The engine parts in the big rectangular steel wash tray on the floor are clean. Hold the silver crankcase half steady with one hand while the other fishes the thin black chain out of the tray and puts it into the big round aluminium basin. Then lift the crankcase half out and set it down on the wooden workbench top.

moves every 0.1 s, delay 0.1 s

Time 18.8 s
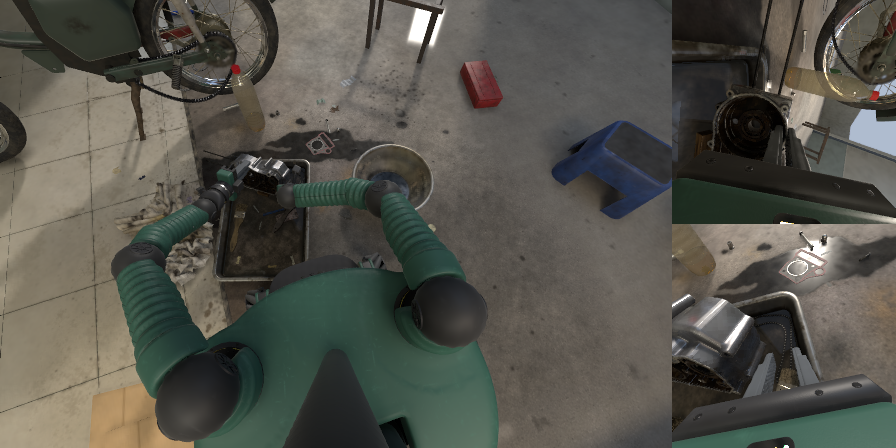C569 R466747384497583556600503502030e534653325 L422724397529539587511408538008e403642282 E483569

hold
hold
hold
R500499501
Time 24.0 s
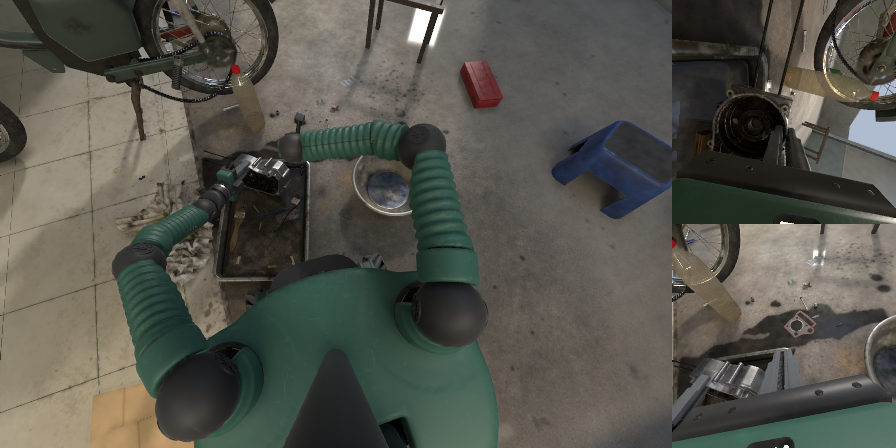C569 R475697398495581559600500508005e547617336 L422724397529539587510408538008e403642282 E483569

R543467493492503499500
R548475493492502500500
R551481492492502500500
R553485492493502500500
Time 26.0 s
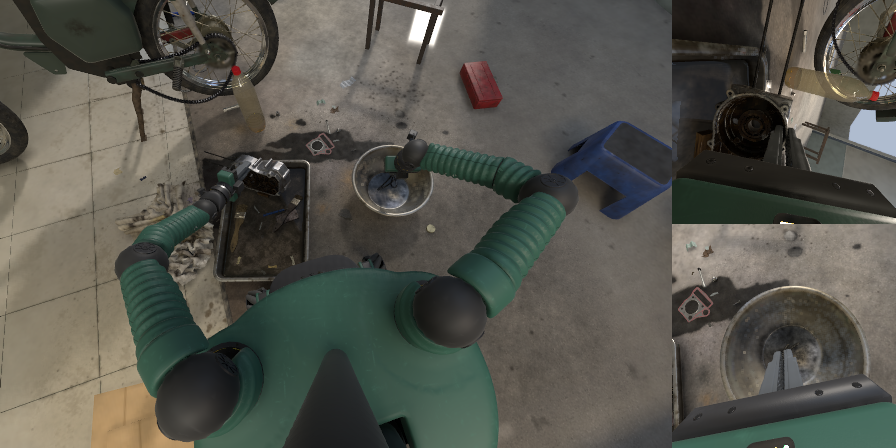C569 R556722386499593537600500502005e606622311 L421725397529539587510408538008e404643282 E483569

R501543500
R500538499e492529502
R500532499e492527501
R499528500
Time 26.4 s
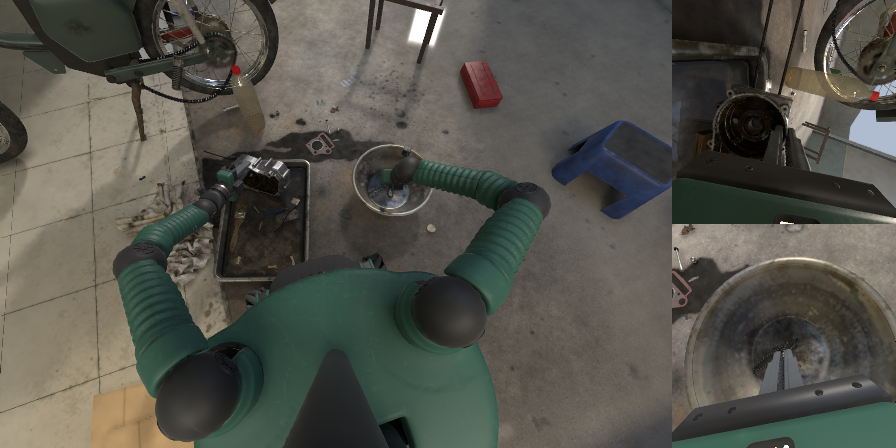C569 R557740386499593537600500502005e603633312 L421724397529539587510408538008e403642282 E483569

R500522500
R500517500500500500529
R500508500
hold
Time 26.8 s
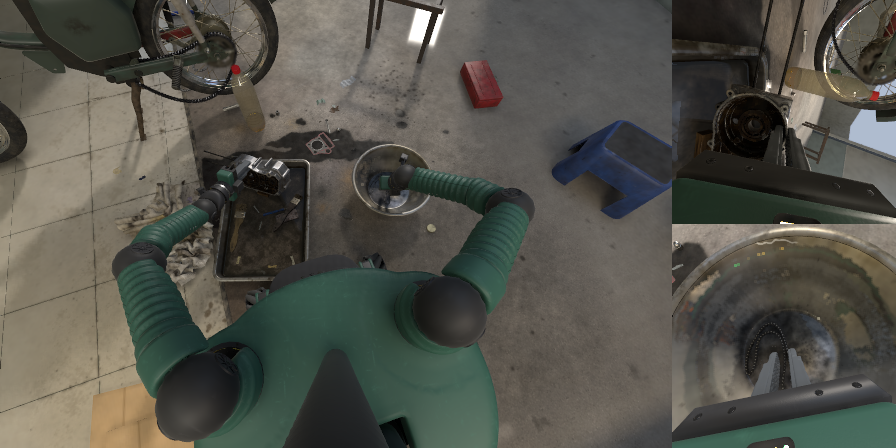C569 R557750386499593537600500501024e600641313 L421724397529539587510408538008e403642282 E483569

R500498500
hold
hold
hold
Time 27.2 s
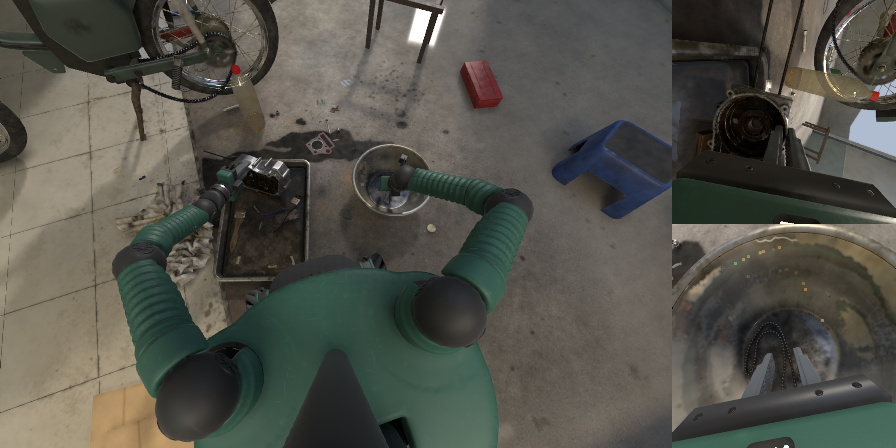C569 R557750386499593537600500501034e599641313 L421724397529539587510408538008e403642282 E483569

hold
hold
hold
hold
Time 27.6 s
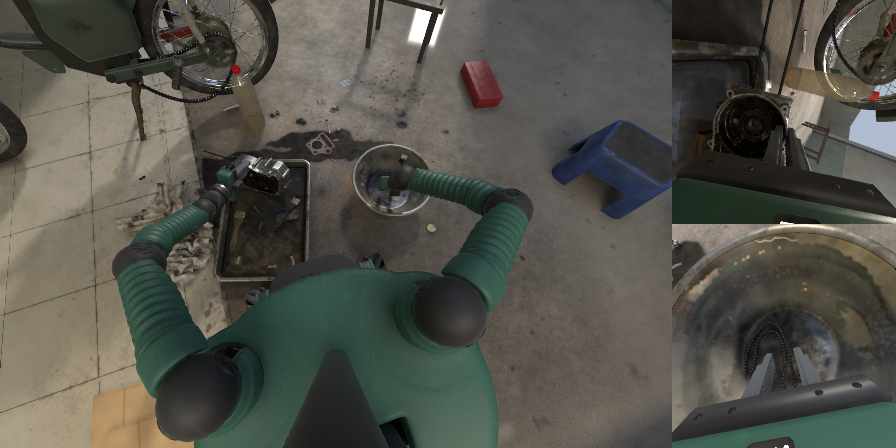C569 R557750386499593537600500501034e599641313 L421724397529539587510408538008e403642282 E483569

hold
hold
hold
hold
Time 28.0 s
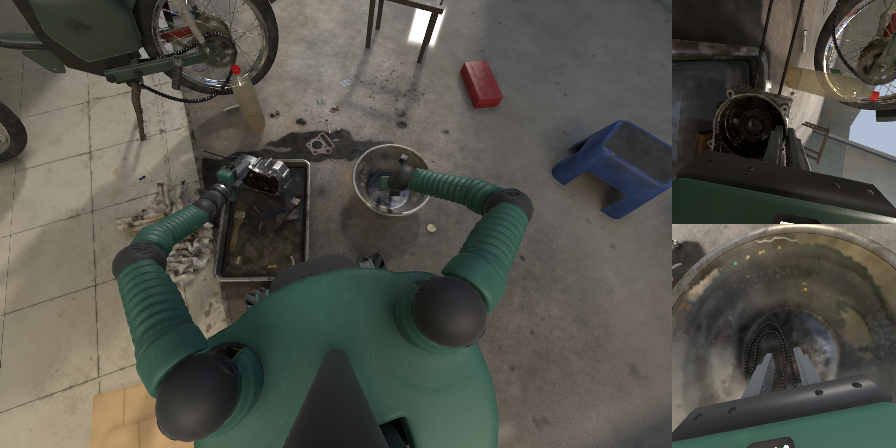C569 R557750386499593537600500501034e599641313 L421724397529539587510408538008e403642282 E483569

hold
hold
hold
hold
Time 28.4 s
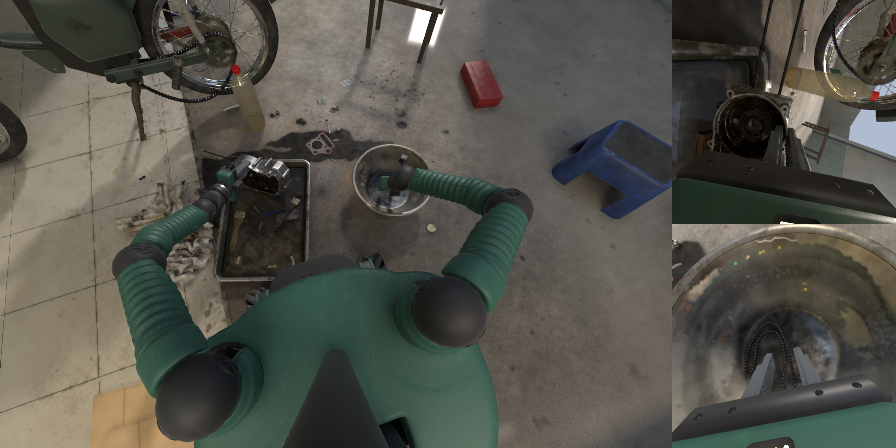C569 R557750386499593537600500501034e599641313 L421724397529539587510408538008e403642282 E483569

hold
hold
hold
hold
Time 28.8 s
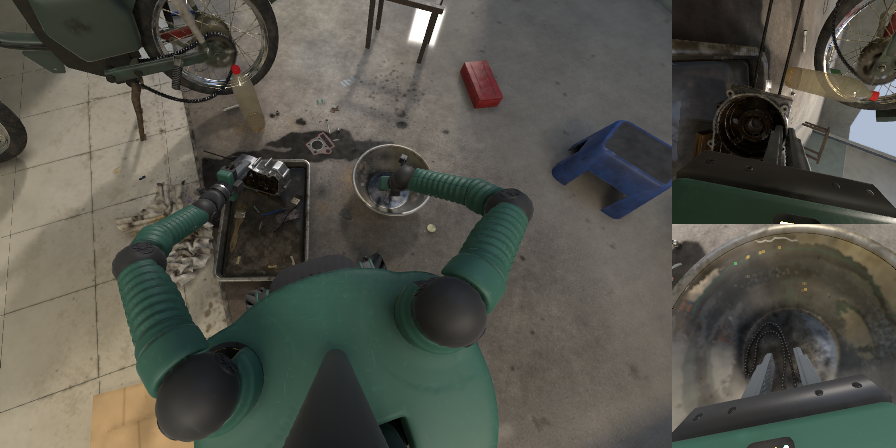C569 R557750386499593537600500501034e599641313 L421724397529539587510408538008e403642282 E483569

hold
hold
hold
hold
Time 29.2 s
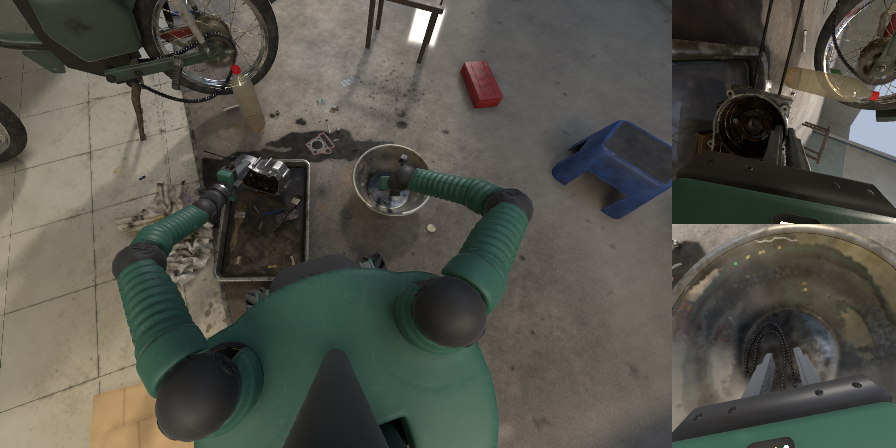C569 R557750386499593537600500501034e599641313 L421724397529539587510408538008e403642282 E483569

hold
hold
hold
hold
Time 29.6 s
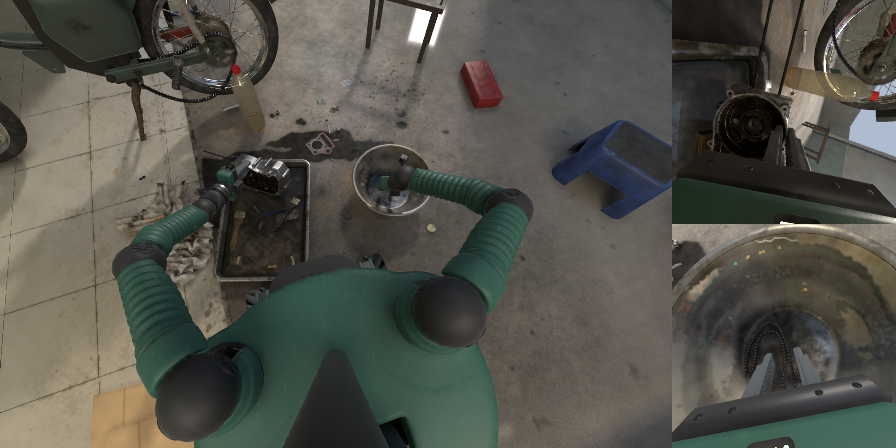C569 R557750386499593537600500501034e599641313 L421724397529539587510408538008e403642282 E483569

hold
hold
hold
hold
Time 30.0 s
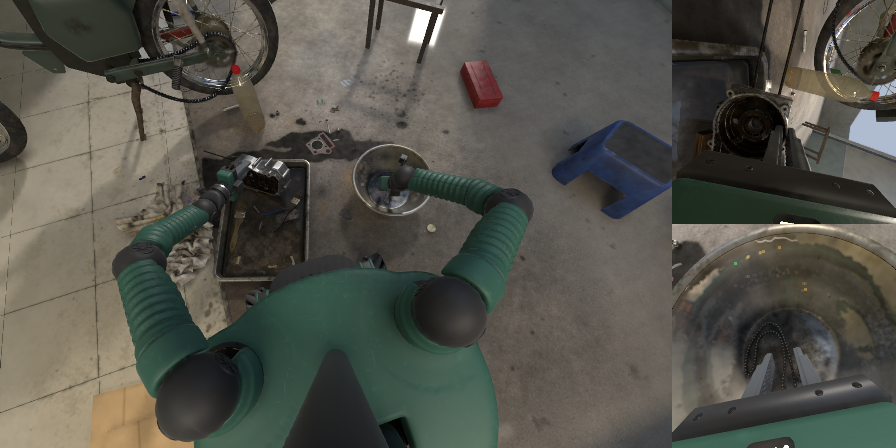C569 R557750386499593537600500501034e599641313 L421724397529539587510408538008e403642282 E483569

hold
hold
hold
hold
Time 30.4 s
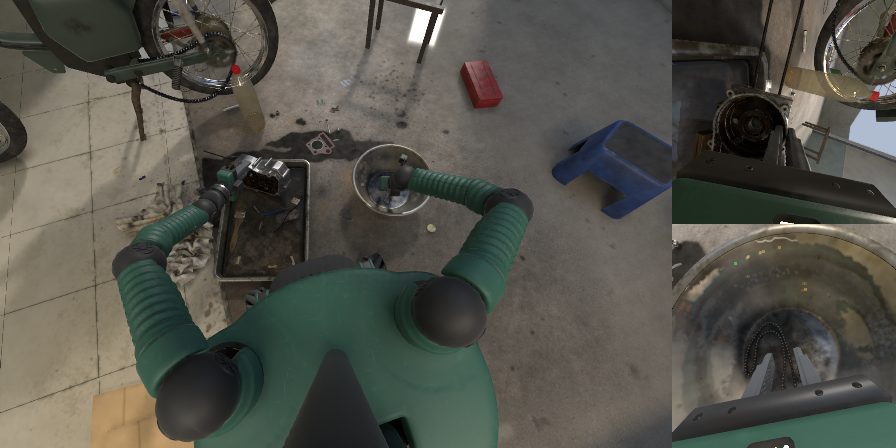C569 R557750386499593537600500501034e599641313 L421724397529539587510408538008e403642282 E483569

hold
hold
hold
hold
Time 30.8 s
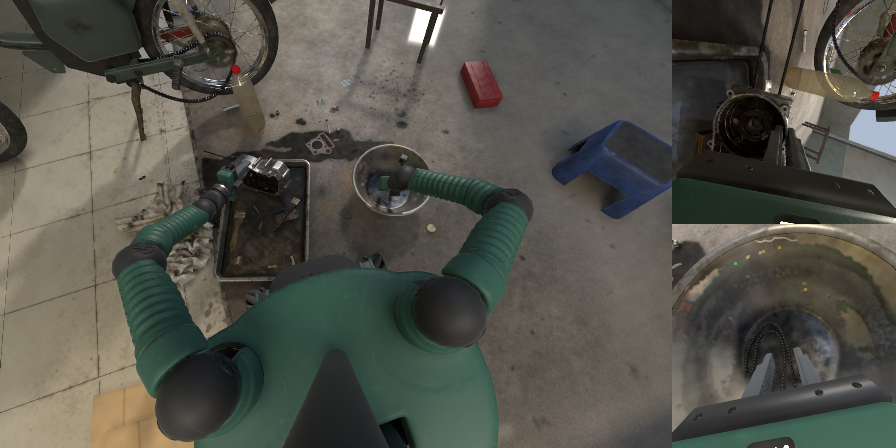C569 R557750386499593537600500501034e599641313 L421724397529539587510408538008e403642282 E483569

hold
R500491498 L499497499502500501500
R500482495 L499497497504500500500
R500469492 L498496494506500499500
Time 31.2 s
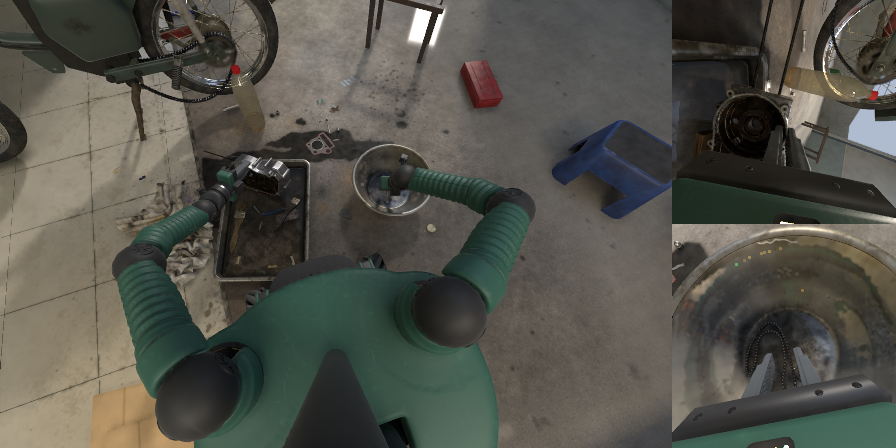C569 R556748385499593537600500502034e600640312 L421724397529538588510407536008e403643282 E483569

R500459489 L497495491509500498500
R500452487e517473490 L496493488513500496500
R500451486500500500500e516472489 L495493486515501495500
R496450486 L495493485515501495500
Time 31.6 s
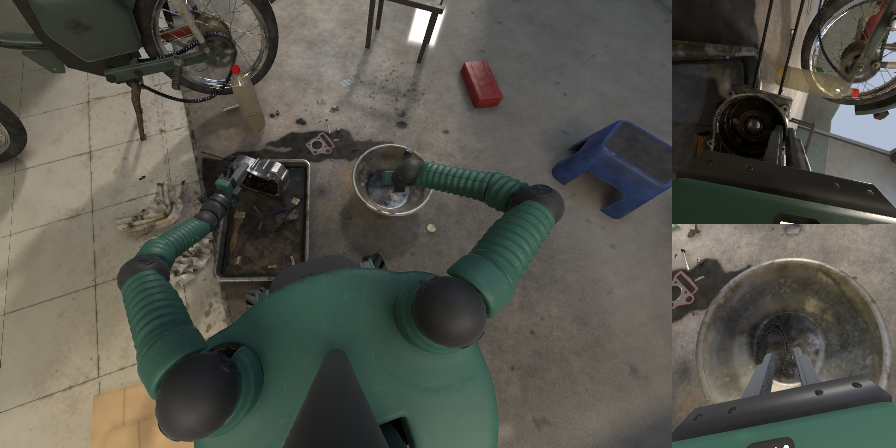C569 R557730380499593538600500501034e606630309 L420723393530522593506403522008e402649277 E483569

R491450487500498500500 L495493486514500496500
R483453488500496500500 L496489490511499497500
R474458490499494500500 L497483493507500497500
R464465492499492500500 L498475497504500497500
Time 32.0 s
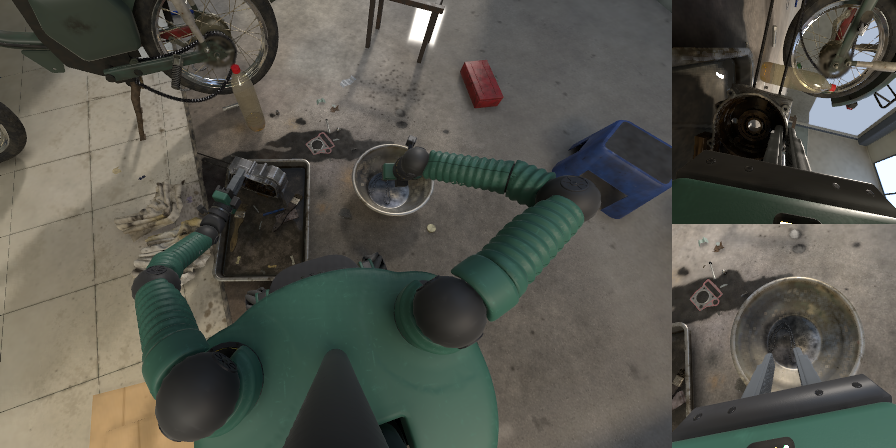C569 R551711375498593538600500505034e611616306 L418721388531505595503400505008e404657273 E483569

R457470494500490500500e485488516 L500469499
R454476496500490500500e480492520 L501465499
R452480498500489500500e477494522 L501464498502500497500
R450482498499489500500e475497523 L501464496
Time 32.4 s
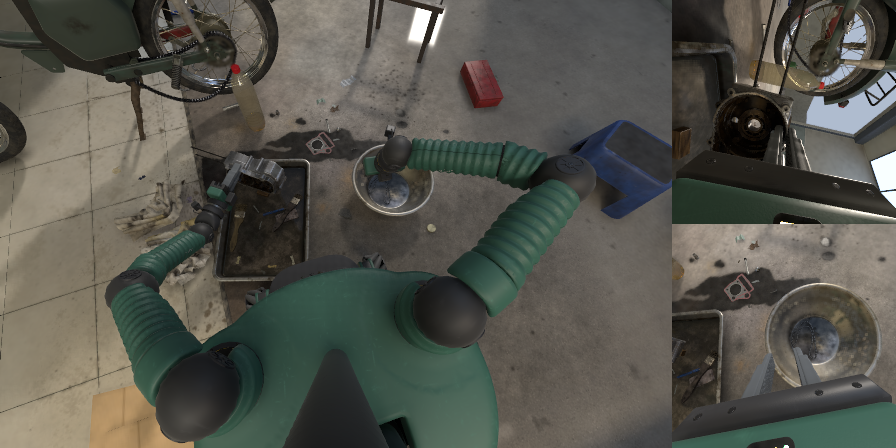C569 R533699373493593537598500519034e604609312 L418710387531504595502400504008e397650269 E483569

R451482497499489500500 L502463494503499497500
R451482498500489500500 L502458490503498497500
R451482498501489500500 L503453485502497497500
R453482498500489500500 L503449482503497497500
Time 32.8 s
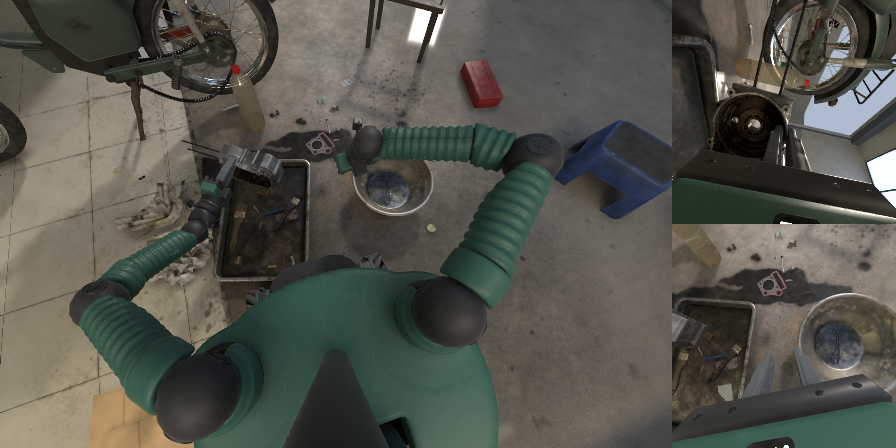C569 R512693372488593534594499535034e593607322 L419696383528504596502400503008e389642262 E483569

R456483497500490501500 L504448482504497496500
R467487498500493501500e480502510 L504448483503497496500
R479490499500495500500e487501506 L504447482503497497500
R491495499e493501503 L504448482504496497500
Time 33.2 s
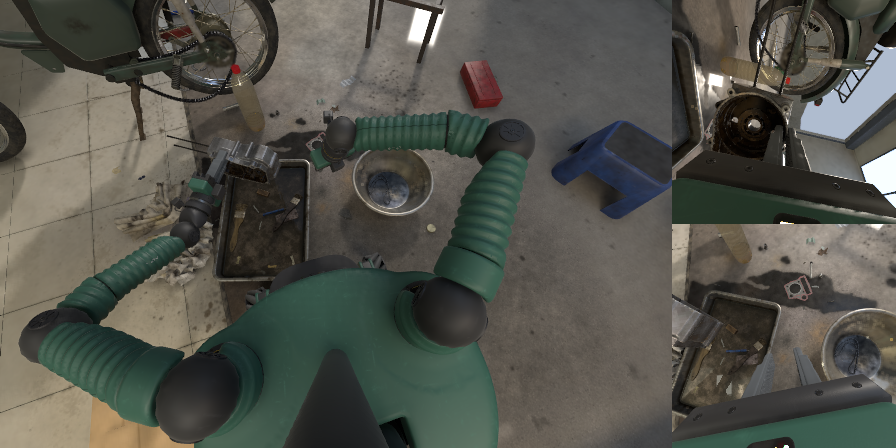C569 R495687371484593532588500547034e581605328 L420676375523503597501400503008e381633249 E483569

R497497500 L504448483504496497500
L504448483503497497500
L504447482503497497500
L504448482504496498500
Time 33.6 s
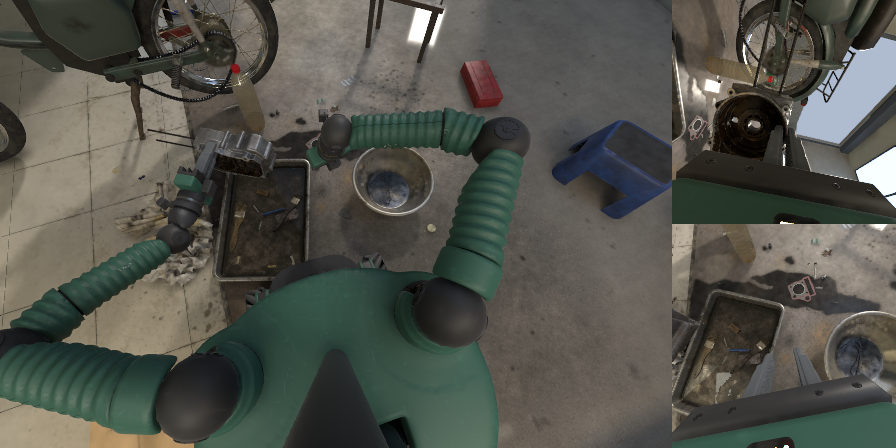C569 R494686371483593532588499548034e579605329 L421656367517502598500400502008e378619240 E483569

L504448483504496498500
L504448483504497497500
L503447483503497497500
L503448483503496497500
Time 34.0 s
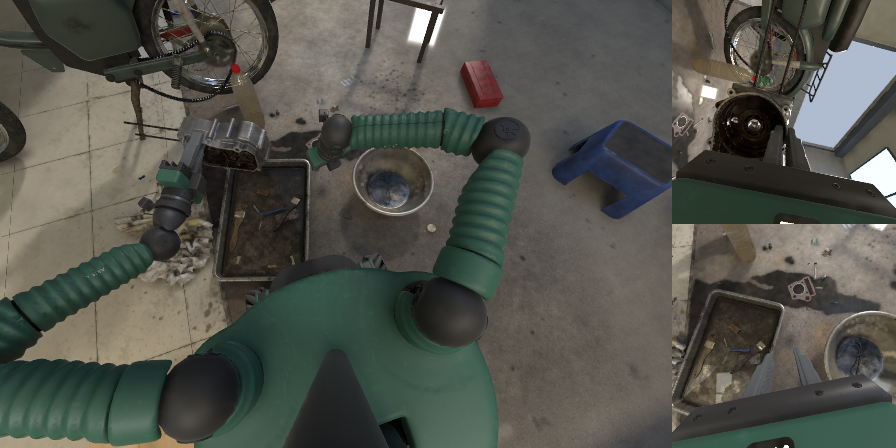C569 R494686371483593532588499548034e579605329 L422636359512500599499400500008e379601233 E483569

L503449484504496498500
L502455486504497498500
L501461488504497497500
L501470492
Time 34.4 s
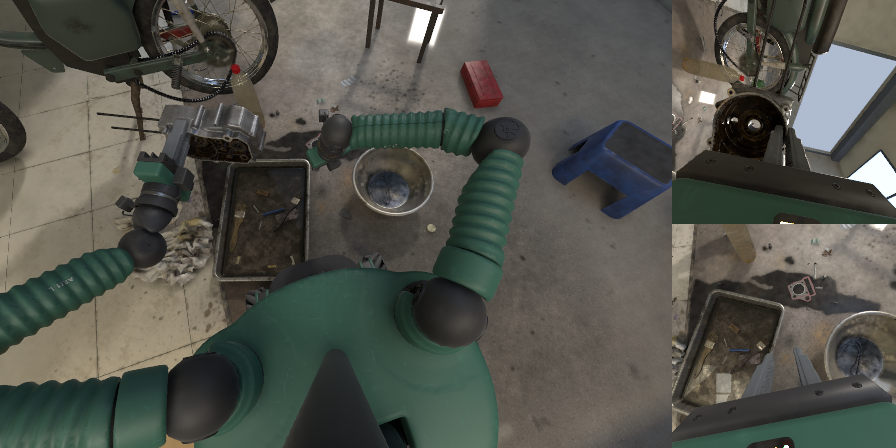C569 R494686371483593532588499548034e579605329 L423618353507500600499400500008e385582225 E483569

L500479496
L499487498
hold
hold
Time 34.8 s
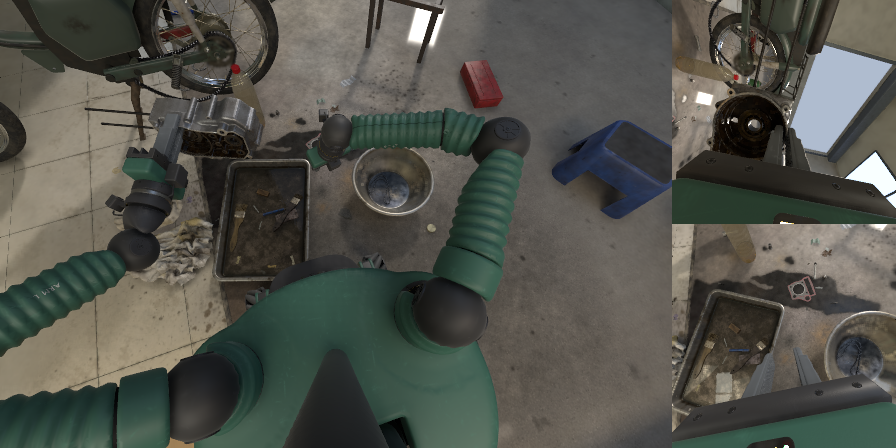C569 R494686371483593532588499548034e579605329 L424613351506498600499400499008e388577221 E483569

hold
hold
hold
hold
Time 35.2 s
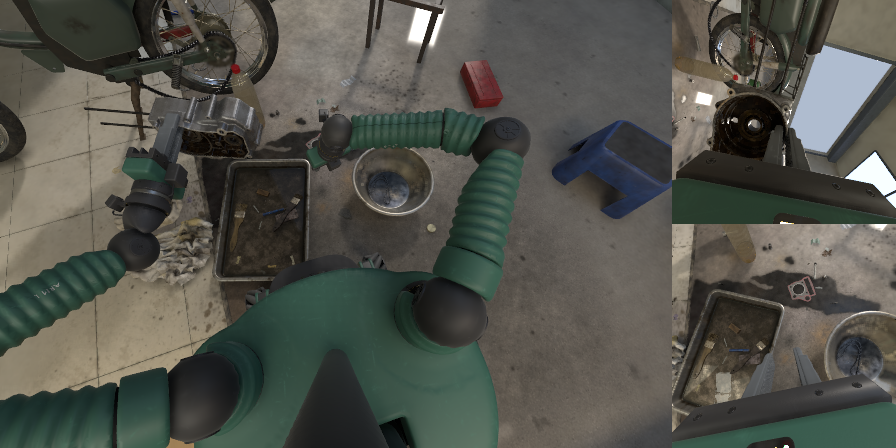C569 R494686371483593532588499548034e579605329 L423613351506498600499400498008e388577221 E483569

hold
hold
L501494499
hold
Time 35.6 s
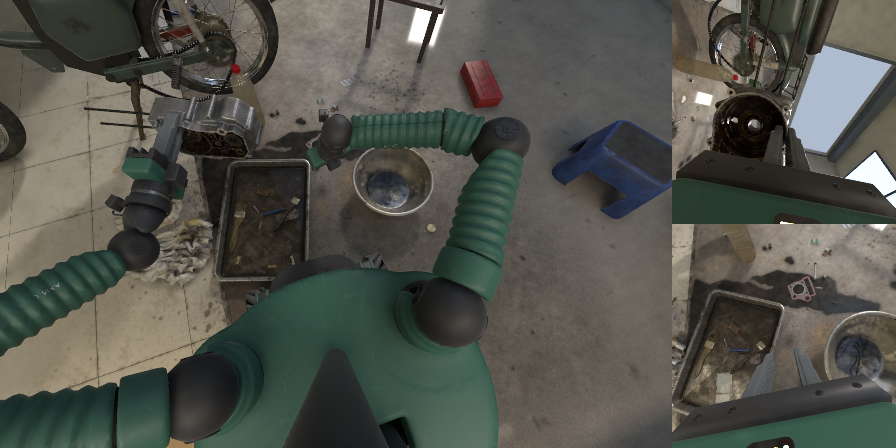C569 R494686371483593532588499548034e579605329 L423612351506498600499400498008e388577221 E483569

hold
hold
hold
hold
